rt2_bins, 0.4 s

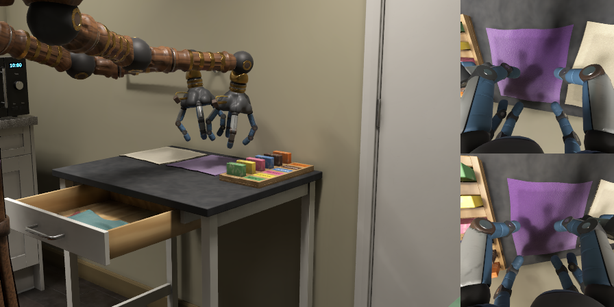R 886 -105 931, 0 21 -98, 71 69 15, 100, tips 0 -60 179, 60 0 179, 0 59 179, -60 0 179. L 885 25 931, 0 -21 -98, -71 69 -15, 99, tips 0 59 179, 60 0 179, 0 -60 179, -59 0 179. Base. Camera -778 -1557 1327, 74 64 -20, 66 -75 0

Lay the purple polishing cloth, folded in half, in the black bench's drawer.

0 128 129 99 128 128 128 125 128 128 128 128 128 128 128 128 128 128 128 128 128 128 99 128 128 128 125 128 128 128 128 128 128 128 128 128 128 128 128 128 128 128
